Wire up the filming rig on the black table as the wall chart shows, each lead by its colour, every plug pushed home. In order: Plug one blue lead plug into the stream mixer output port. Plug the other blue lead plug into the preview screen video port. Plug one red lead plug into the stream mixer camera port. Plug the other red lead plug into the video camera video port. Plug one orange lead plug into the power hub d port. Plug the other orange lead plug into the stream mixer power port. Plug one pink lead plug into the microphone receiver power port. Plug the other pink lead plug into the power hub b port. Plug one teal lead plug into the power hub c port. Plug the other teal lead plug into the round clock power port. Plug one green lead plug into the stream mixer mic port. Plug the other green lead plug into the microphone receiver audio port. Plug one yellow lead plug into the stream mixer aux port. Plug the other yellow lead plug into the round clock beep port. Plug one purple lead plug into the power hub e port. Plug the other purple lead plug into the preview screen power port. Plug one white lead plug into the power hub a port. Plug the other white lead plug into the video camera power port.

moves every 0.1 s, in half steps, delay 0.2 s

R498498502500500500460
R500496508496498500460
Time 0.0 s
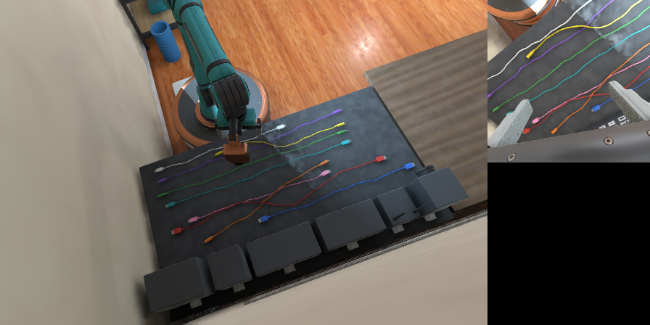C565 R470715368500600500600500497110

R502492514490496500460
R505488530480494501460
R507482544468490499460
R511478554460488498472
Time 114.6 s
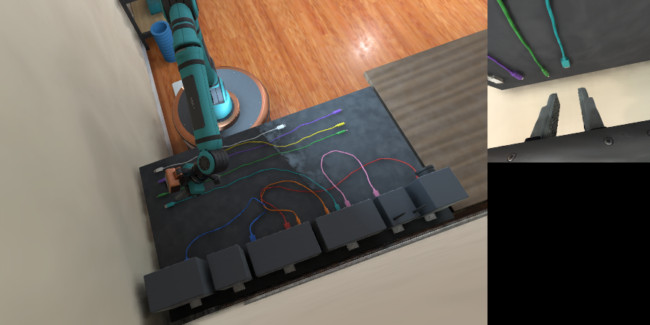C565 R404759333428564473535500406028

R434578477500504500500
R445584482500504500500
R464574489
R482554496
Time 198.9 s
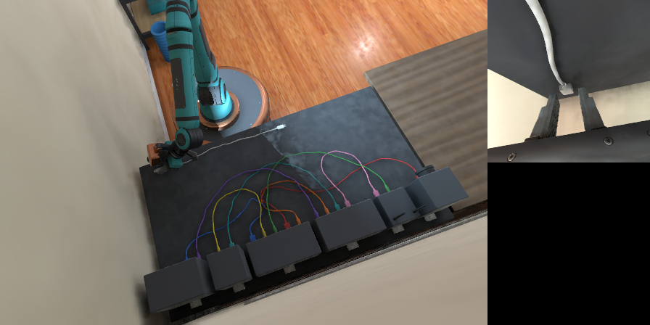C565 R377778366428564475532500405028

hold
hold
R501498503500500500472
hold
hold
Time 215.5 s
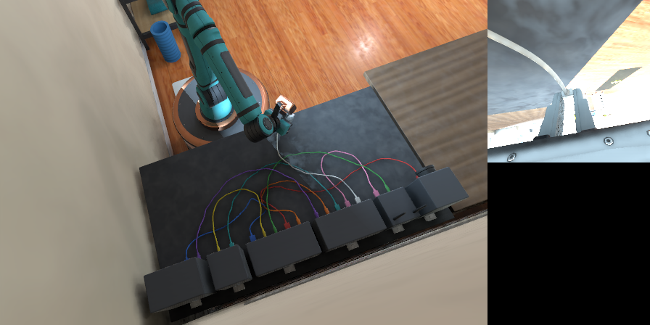C565 R518766413555565552432499573015

R592496444500552497500
R590498446498552499500
R589498446498552499500
R588498446498554499500
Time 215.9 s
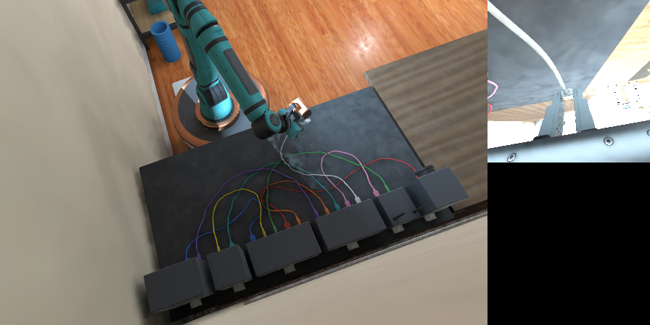C565 R534764404568564535455499590015

R589498445498554499500
R586498446498552499500
R584498448498552498500
R584498446498552498500
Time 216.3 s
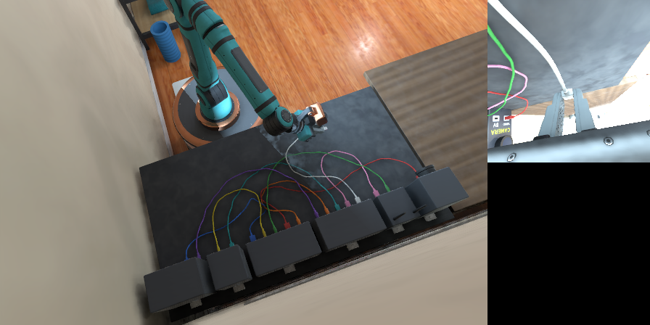C565 R549764395575565513484499599015

R583496449498552498500
R583496447498552500500
R582498449498552500500
R579498451498550500500
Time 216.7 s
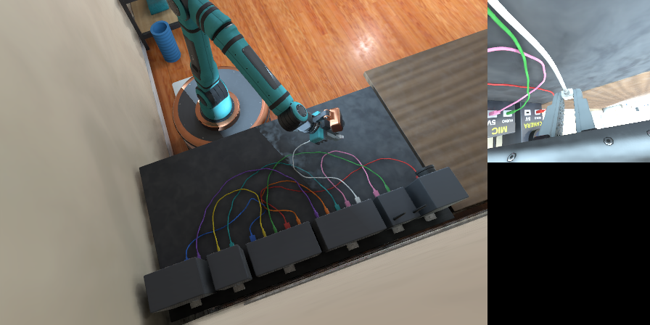C565 R563764386576565491513499599015

R570498457498546499500
R563496461497542499500
R555496464497536499500
R551496468497534499500
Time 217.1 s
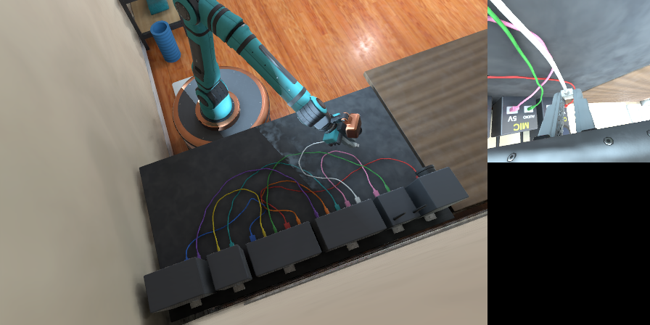C565 R577765377569565468542500591015

R548496470499530498500
R548496472499530498500
R547496470499530498500
R547498469500532500500
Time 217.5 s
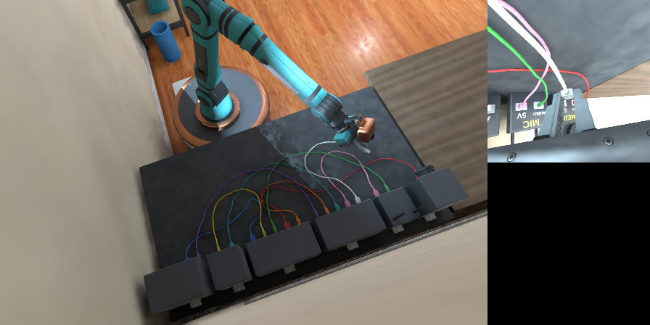C565 R584765372563565457556500583015

R550496467500534500500
R559496461499538498500
R568496453497544500500
R577502444497550500500
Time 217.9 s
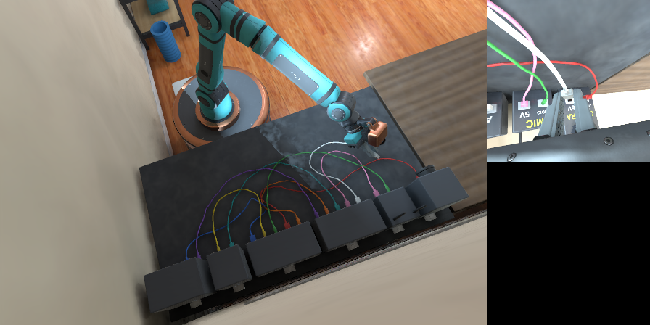C565 R593765367554565447570500571015

R580506437497552500500
R578514431498548499500
R572518430498542499500
R555518439498532499500
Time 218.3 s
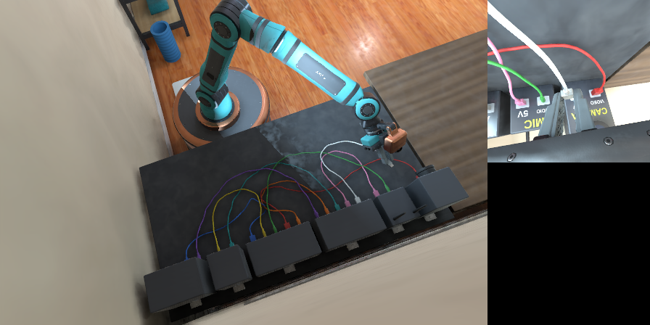C565 R606766357538565434587500550015

R538514456498522499500
R520506476498512499500
hold
hold
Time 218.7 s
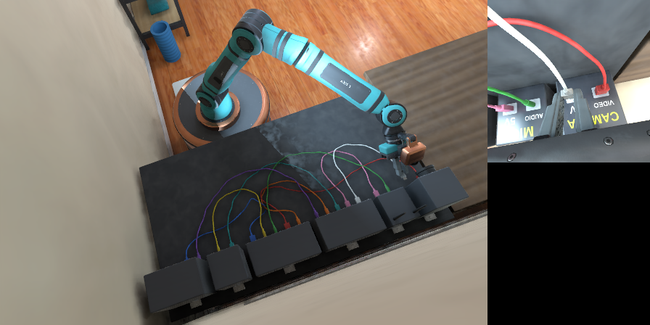C565 R615769347525565428594500533015

hold
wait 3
R497494503
hold
hold
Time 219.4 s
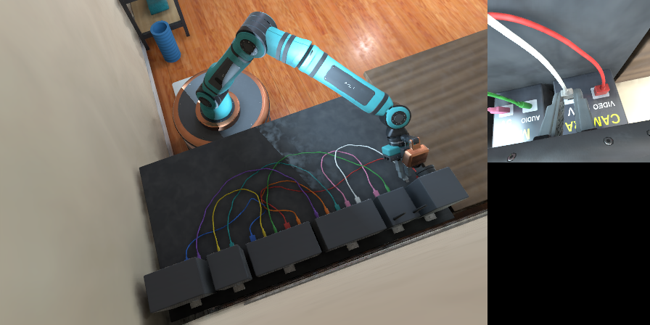C565 R616770347524564428595500532015

R497496501 E491500
E467500
E435500
E408500
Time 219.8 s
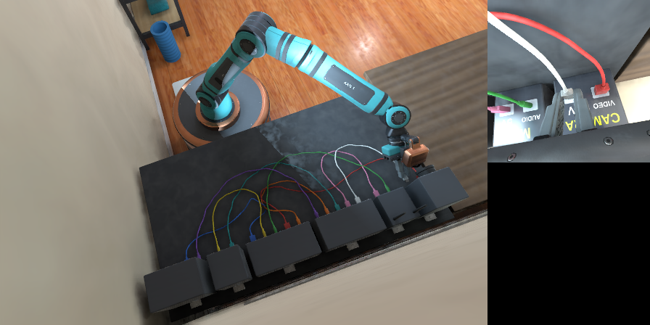C565 R616769347524564428595500532015

E399500
E414500
E445500
hold
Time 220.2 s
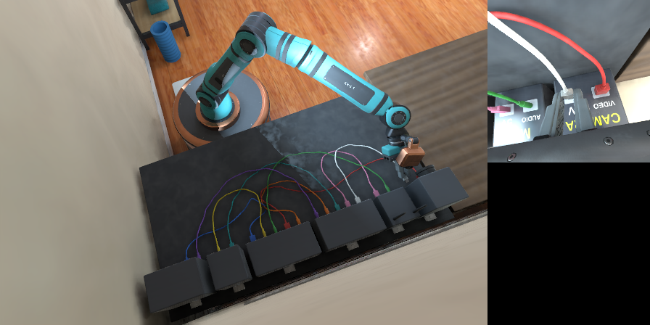C565 R615769347524564428595500532015

hold
hold
hold
hold
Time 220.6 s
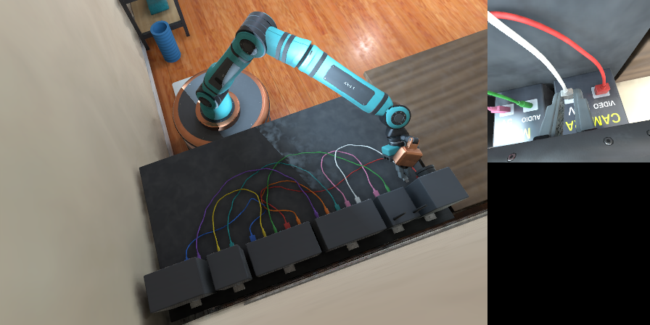C565 R615769347524564428595500532015

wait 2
R500498496
R501500492
R503500490
R503498490
R503494490
R501494488
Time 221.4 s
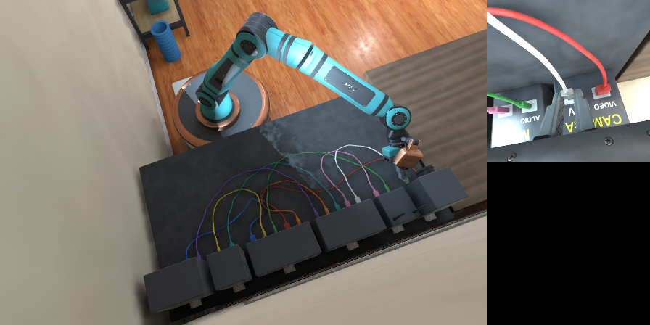C565 R616770345524565428595500532015

R501496488
R501498488
R503496490
R503496490
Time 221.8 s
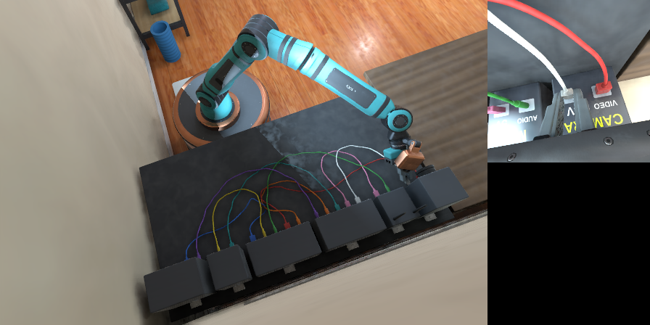C565 R617770343524565428595500532015

R503496488
R503496486
R503496484
R503496484
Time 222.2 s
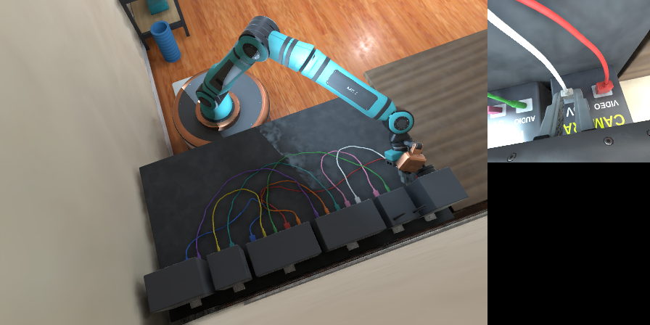C565 R617770342524565428595500532015

R503496484
hold
R500496494
R498496498
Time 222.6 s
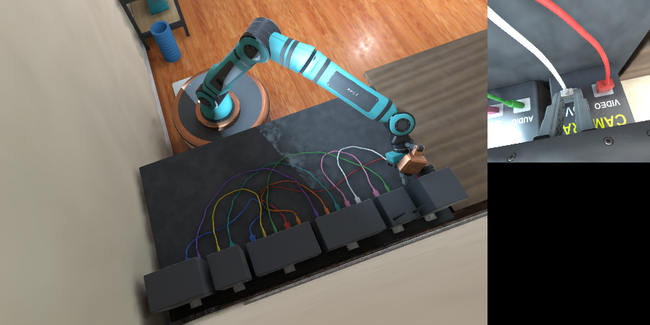C565 R618770340524565428595500532015

R498496500
hold
hold
R498496502500500500500
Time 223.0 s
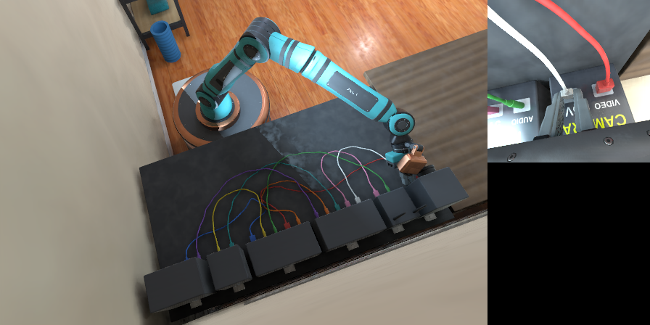C565 R618770340525565428595500533015

hold
hold
hold
R498496502
hold
hold
hold
R498496502500500500525
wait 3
